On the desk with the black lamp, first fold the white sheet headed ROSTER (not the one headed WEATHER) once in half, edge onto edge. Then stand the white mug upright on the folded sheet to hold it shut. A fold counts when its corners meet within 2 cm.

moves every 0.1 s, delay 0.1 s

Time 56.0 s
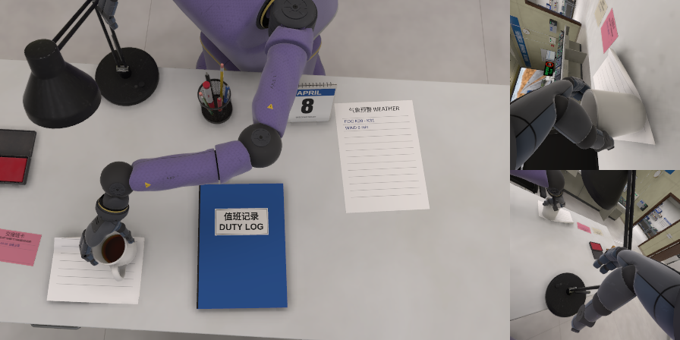C574 R429704402500600501425501434083t517489604i526592607m507592607e389661465 L417747277525585454588500548072t516499606i526411606m507411606e500712325

hold
L500501500
L500501499
L500501497
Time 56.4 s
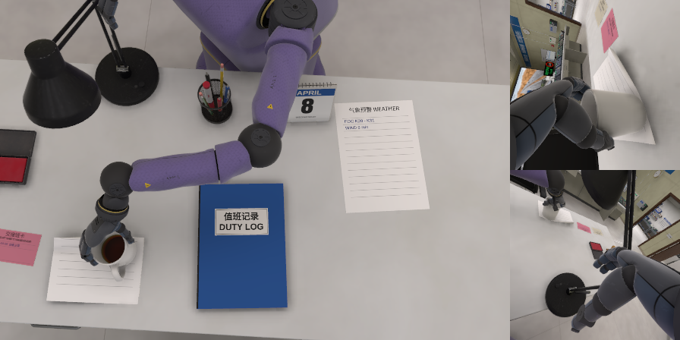C574 R429704402500600501425501434083t517489604i526592607m507592607e389661465 L417747277525585454588500548072t516499606i526411606m507411606e500712325

L501501494
L501501492
L501501490
L501501490
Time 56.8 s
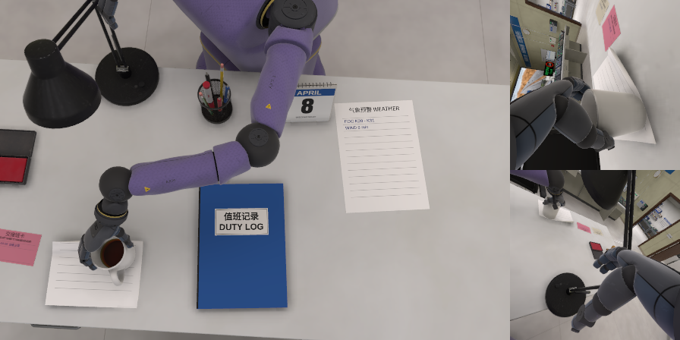C574 R429704402500600501425501434083t517489604i526592607m507592607e389661465 L417747274525585454588500548072t517499606i526411606m507411606e499712325

L502501491
L502501493
hold
hold
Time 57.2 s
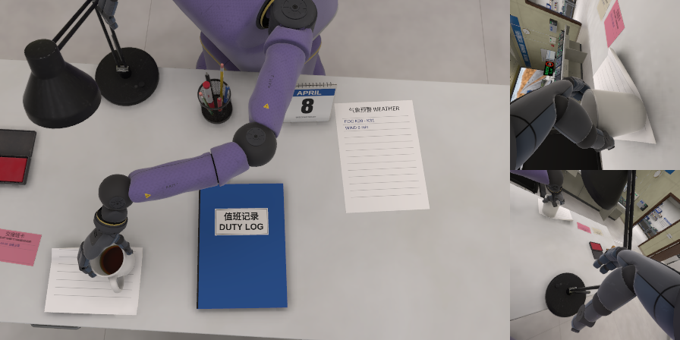C574 R429704402500600501425501434083t517489604i526592607m507592607e389661465 L417747270525585454588500548072t517499606i526411606m507411606e498712326

hold
L501498500
L500495499
L497490495
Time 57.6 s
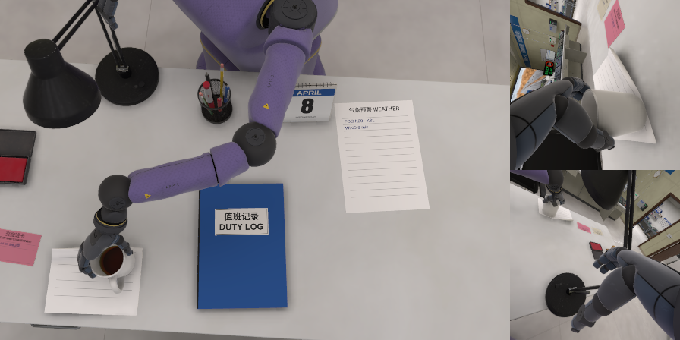C574 R429704402500600501425501434083t517489604i526592607m507592607e389661465 L417747270525585454588500548072t517499606i526411606m507411606e498712326

L492486492
L486486489
L483491487
L485496488
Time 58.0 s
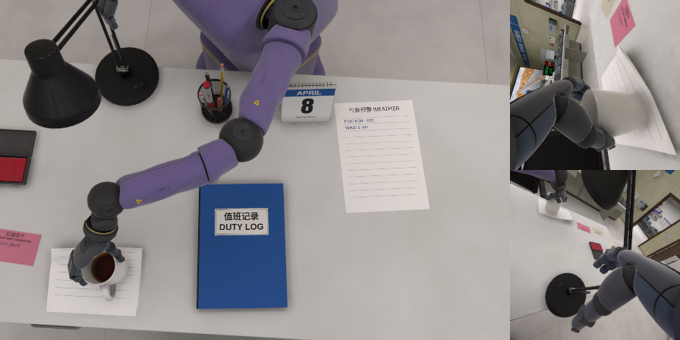C574 R429704401500600501425501434083t517489604i526592607m507592607e389661465 L413743265525586455588499548072t518499606i526411606m507411606e491711328

L489501492
L495503499
L499504506499500500500
L503504509
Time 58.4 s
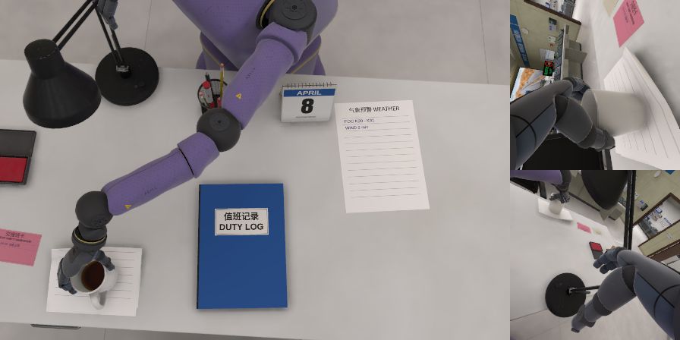C574 R429704402500600501425501434083t517489604i526592607m507592607e389661465 L408745262525586455588500548072t518499606i526411606m507411606e479711334

L503503510
L502501510e504500497
L501500510e502499498
L501501508e501501499
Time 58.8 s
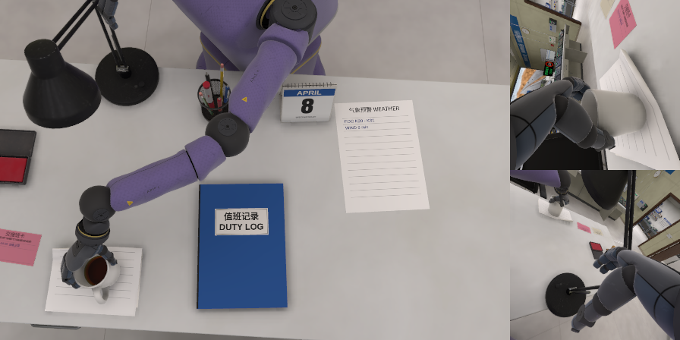C574 R429704402500600501425501434083t517489604i526592607m507592607e389661465 L409747265525585454588500548072t518499606i526411606m507411606e484712331

L501501507e499502500
hold
hold
hold
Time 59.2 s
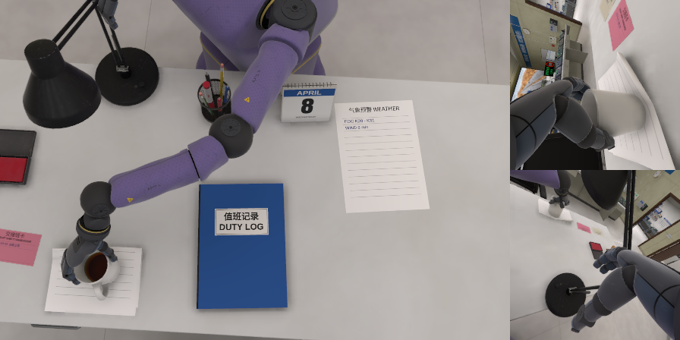C574 R429704402500600501425501434083t517489604i526592607m507592607e389661465 L409747267525585454588501548072t517499606i526411606m507411606e486712330

hold
hold
L502498501
L503495500
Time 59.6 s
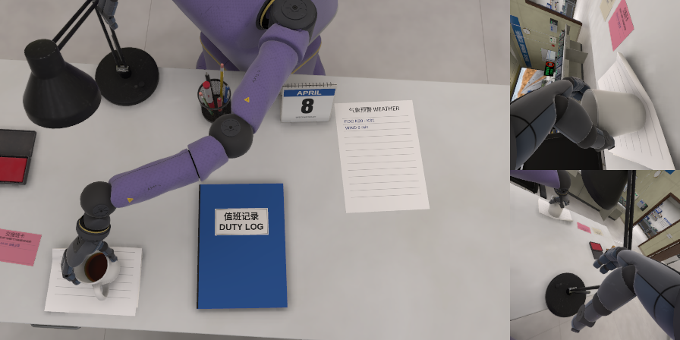C574 R429704402500600501425501434083t517489604i526592607m507592607e389662465 L409747267525585454588501548072t517499606i526411606m507411606e486712330

L506491496
L510488490
L517490486
L521494485
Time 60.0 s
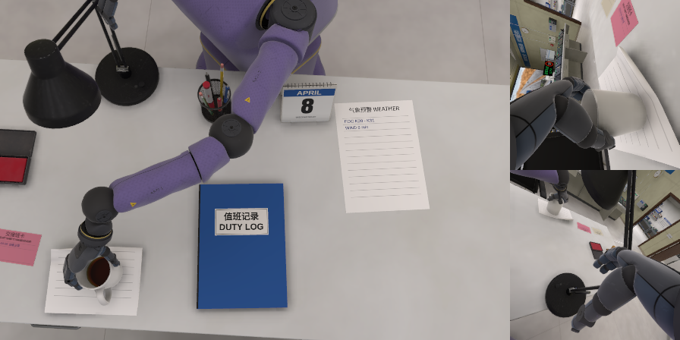C574 R429704401500600501425501434083t517489604i526592607m507592607e389661465 L411745263525585455588500548072t518499606i526411606m507411606e486711330

L517499491
L510502499
L504503505
L502503506
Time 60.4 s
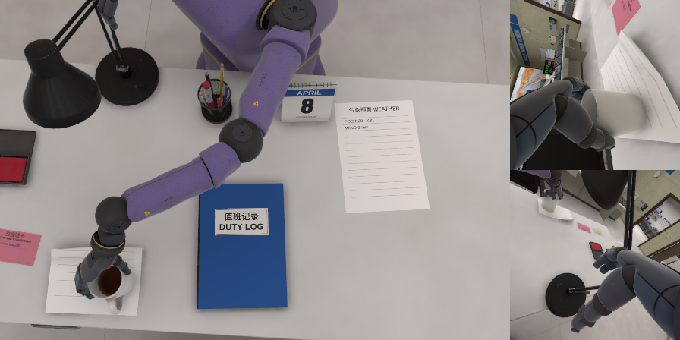C574 R429704401500600501425501434083t517489604i526592607m507592607e389661465 L418746259525585455588500548072t518499606i526411606m507411606e491712328

L501501507
L501500506
L501500505
L501500505
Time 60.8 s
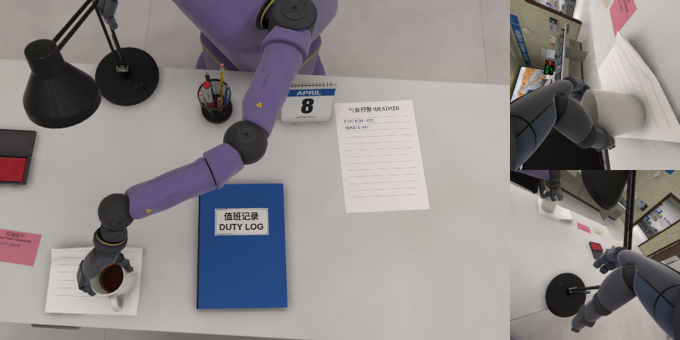C574 R429704402500600501425501434083t517489604i526592607m507592607e389661465 L418747261525585454588500548072t518499606i526411606m507411606e493712327

hold
hold
L500500502
hold
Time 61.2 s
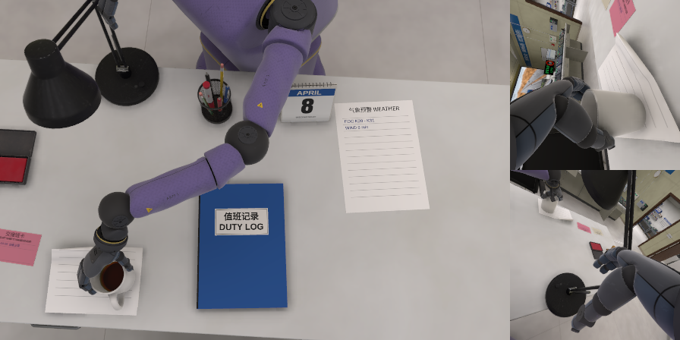C574 R429704402500600501425501434083t517489604i526592607m507592607e389661465 L418747261525585454588500548072t517499606i526411606m507411606e494713327

hold
L498500502
L495500501
L492500501
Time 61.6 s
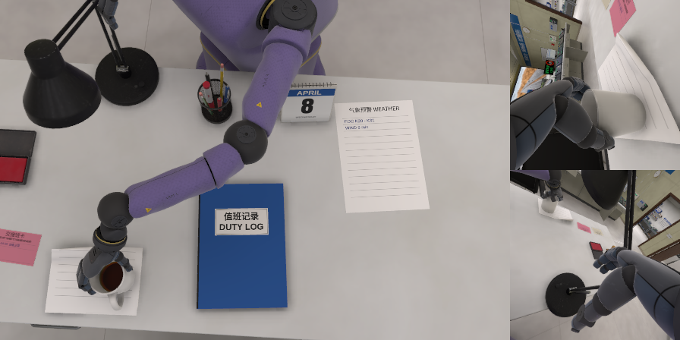C574 R429704402500600501425501434083t517489604i526592607m507592607e389662465 L417747261525585454587500548072t517499606i526411606m507411606e493713327

L490500500
L489500500
L490500501
L493501502
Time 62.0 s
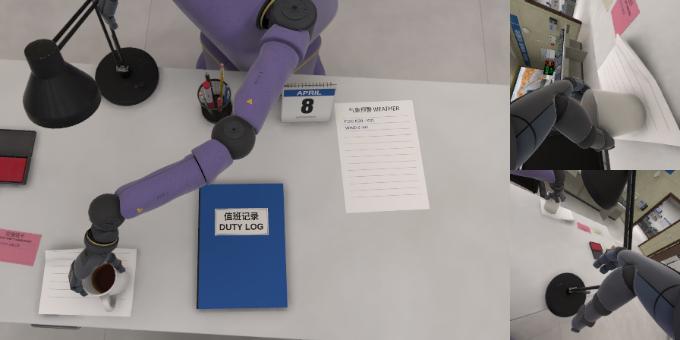C574 R429704402500600501425501434083t517489604i526592607m507592607e389662465 L413747261525585454588500548072t517499606i526411606m507411606e487713330

L496501502
L498501502
hold
hold
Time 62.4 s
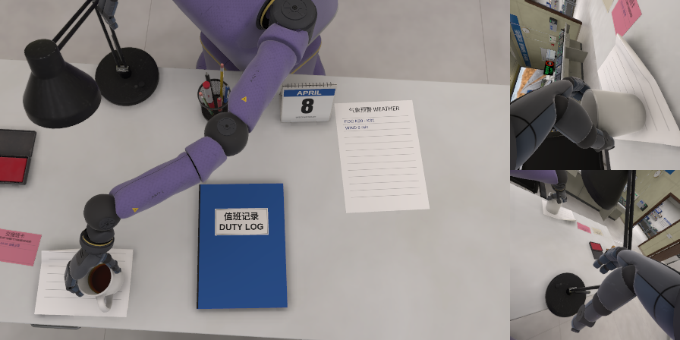C574 R429704402500600501425501434083t517489604i526592607m507592607e389662465 L411747261525585454588500548072t517499606i526411606m507411606e483713331

hold
L501498502
L501496501
L498494499
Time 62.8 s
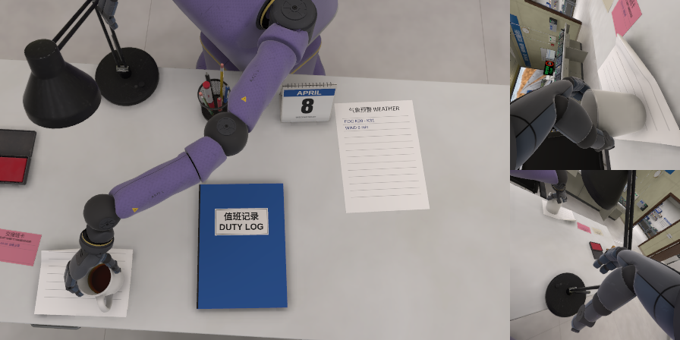C574 R429704402500600501425501434083t517489604i526592607m507592607e389662465 L411747260525585454588500548072t517499606i526411606m507411606e483713332

L495493498
L494495499
L496498500e461499528
L499500502t500470498i500521500m500511501
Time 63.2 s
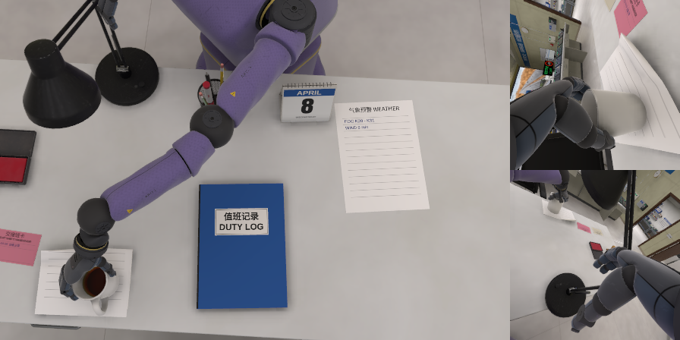C574 R429704401500600501425501434083t517489604i526592607m507592607e389661465 L408746258525585454588500548072t518499606i526411606m507411606e476712336

L501503506
L503500504e503503497
L503501505e507504493
Le505503494
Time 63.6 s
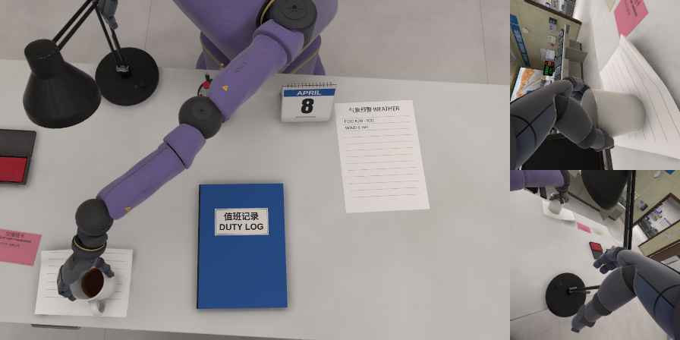C574 R429704402500600501425501434083t517489604i526592607m507592607e389661465 L407747258525585454588500548072t516498606i526411606m507411606e470712341

hold
L503501504500500499500
Lt503471498
hold
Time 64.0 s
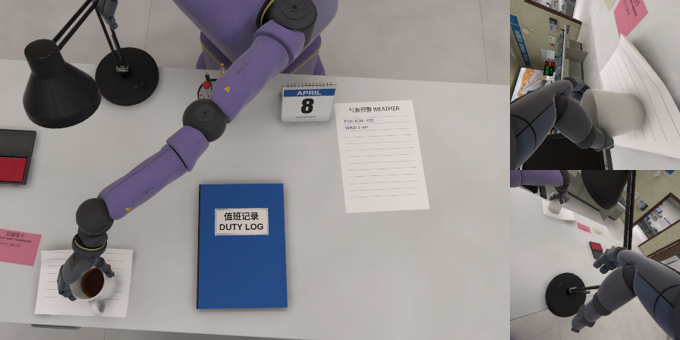C574 R429704402500600501425501434083t517489604i526592607m507592607e389661465 L407747259525585454588500548072t516498606i526411606m507411606e472712339

hold
hold
hold
hold
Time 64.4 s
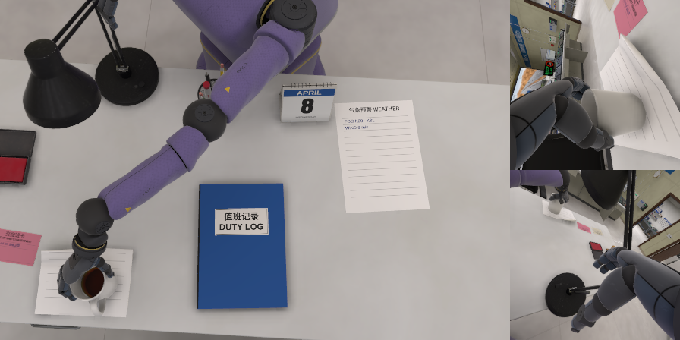C574 R429704402500600501425501434083t517489604i526592607m507592607e389661465 L407747259525585454588500548072t517498606i526411606m507411606e472712339

hold
hold
hold
L502498503500500500500
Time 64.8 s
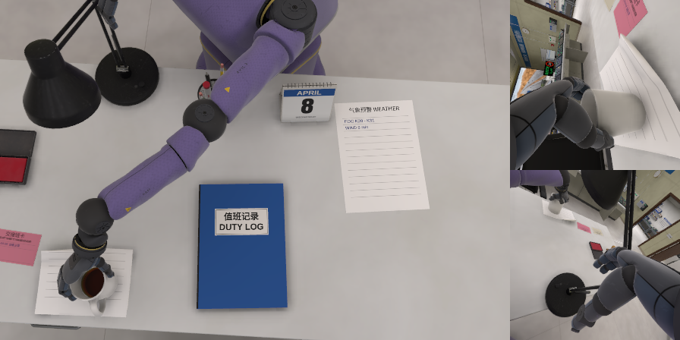C574 R429704402500600501425501434083t517489604i526592607m507592607e389661465 L407747259525585454588500548072t517498606i526411606m507411606e472712339

hold
L502498504
hold
hold
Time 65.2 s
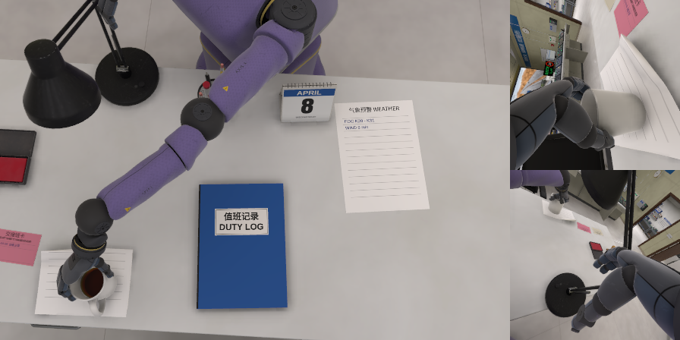C574 R429704402500600501425501434083t517489604i526592607m507592607e389661465 L407747258525585454588500548072t517498606i526411606m507411606e471712340

hold
L502497504
hold
hold
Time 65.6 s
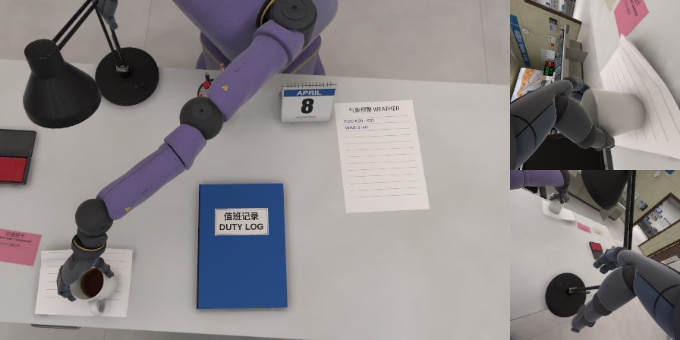C574 R429704402500600501425501434083t517489604i526592607m507592607e389661465 L407746258525585454588500548072t518498606i526411606m507411606e470712340

hold
hold
L503498504t500480500i500515501m500508501
Lt500494501i500504501m500502501
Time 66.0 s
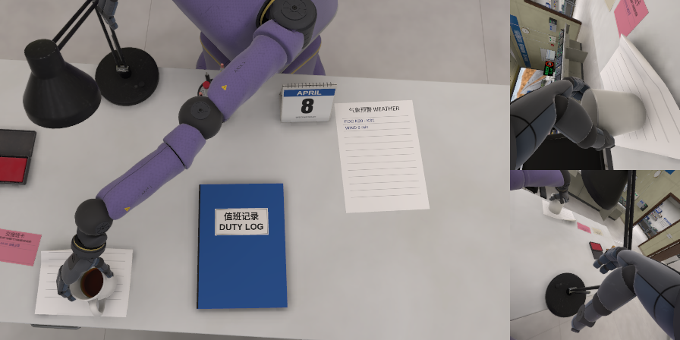C574 R429704402500600501425501434083t517489604i526592607m507592607e389661465 L407746258525585454588500548072t518498606i526411606m507411606e470712341

Lt500501500i500499500m500499500
Lt500503500i500497500m500497500
Lt500505500i500495499m500495499
Lt500518494i500484491m500485491
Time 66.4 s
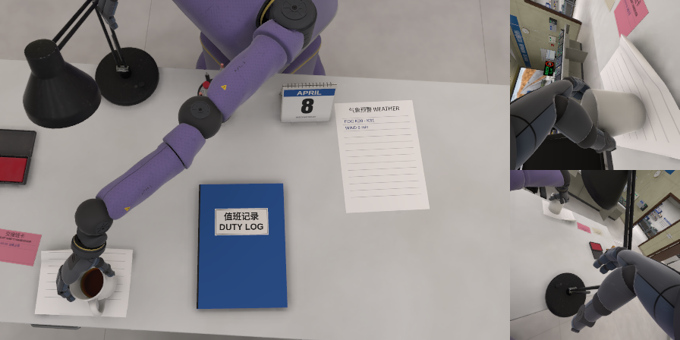C574 R429704402500600501425501434083t517489604i526592607m507592607e389661465 L407746258525585454588500548079t518502606i526408606m507408606e470712341

L503499504t499528485i500482488m500478484
Lt498526482i500485489m500484488
Lt499514488i500492494
Lt500504495m500498498
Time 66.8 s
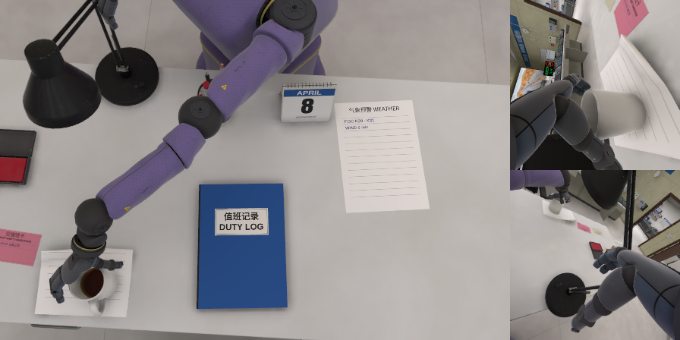C574 R429704402500600501425501434083t517489604i526592607m507592607e389661465 L407746258525585454588500548083t517527594i526389594m507389594e470712341

hold
hold
L503497504
L503492506
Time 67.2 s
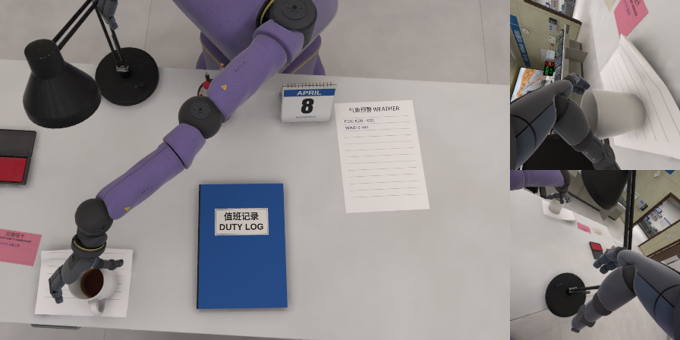C574 R429704402500600501425501434083t517489604i526592607m507592607e389661465 L407747258525585454588500548083t517531590i526387592m507387592e470712341

L503486508500500500500
L503481510
L502477511
L503475512
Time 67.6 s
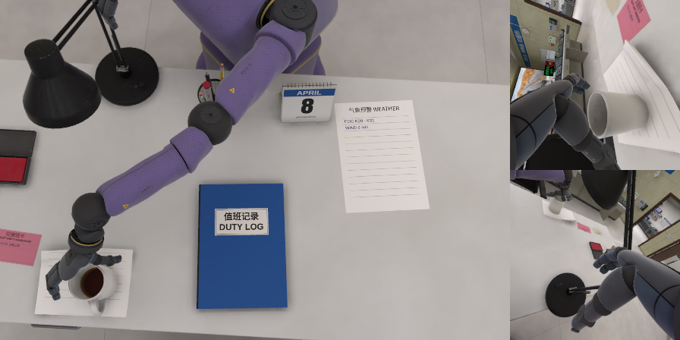C574 R429704402500600501425501434083t517489604i526592607m507592607e389661465 L407741261525585454588500548083t517531590i526387592m507387592e475710337

L505473514
L507468517
L508466518
L507470516
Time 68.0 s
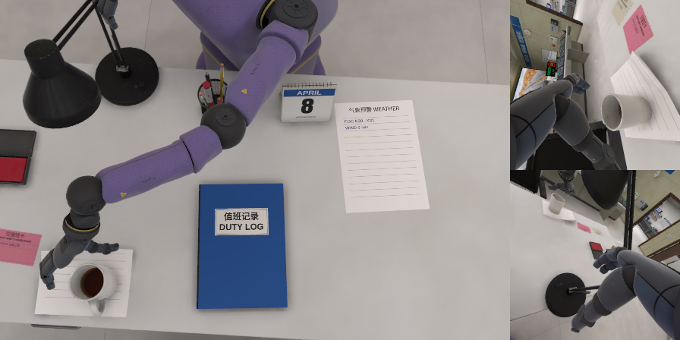C574 R429704402500600501425501434083t517489604i526592607m507592607e389661465 L409729266525585454588500548083t517531590i526387592m507387592e482705333

L505477513
L503488508
L502495504
hold
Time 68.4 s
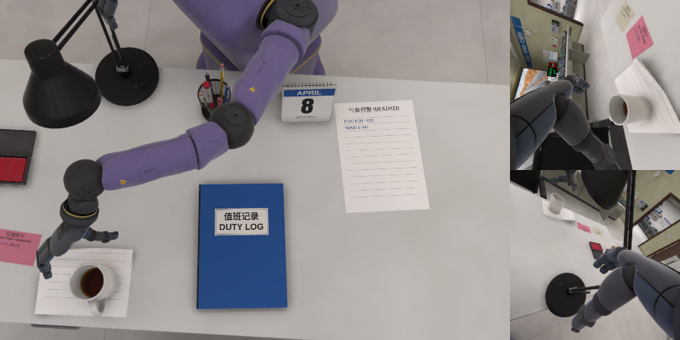C574 R429704402500600501425501434083t517489604i526592607m507592607e389661465 L411721270525585454588500548083t517531590i526387592m507387592e486701332

hold
hold
hold
hold
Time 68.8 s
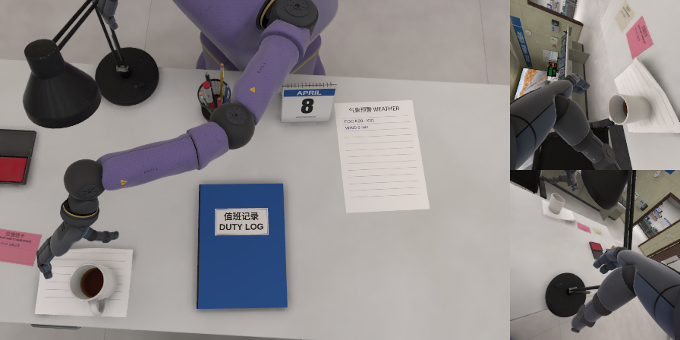C574 R429704402500600501425501434083t517489604i526592607m507592607e389661465 L411721270526585454588500548083t517531590i526387592m507387592e487701332

L500499502
hold
L501499502
hold
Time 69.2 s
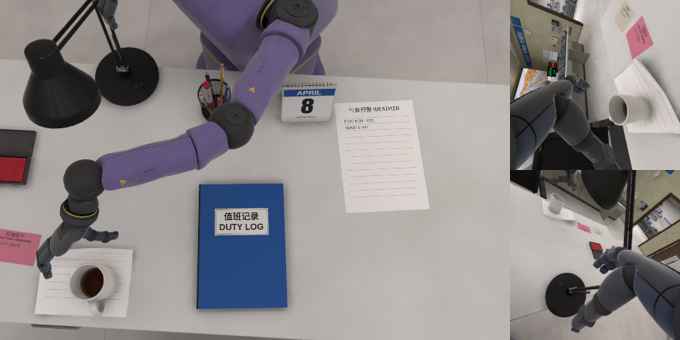C574 R429704402500600501425501434083t517489604i526592607m507592607e389661465 L411721270526585454588500548083t517531590i526387592m507387592e486701332

hold
hold
hold
hold
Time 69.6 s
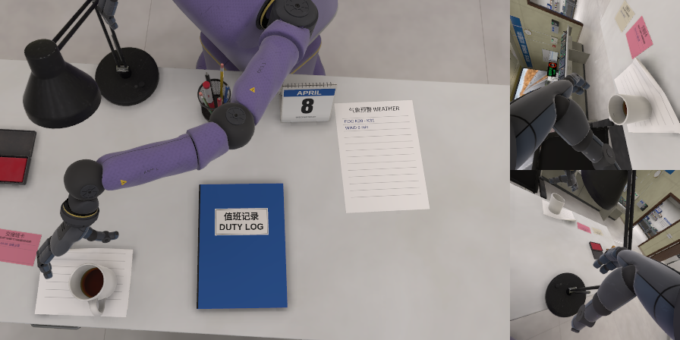C574 R429704402500600501425501434083t517489604i526592607m507592607e389661465 L411721270526585454588500548083t517531590i526387592m507387592e487701332

hold
hold
hold
hold
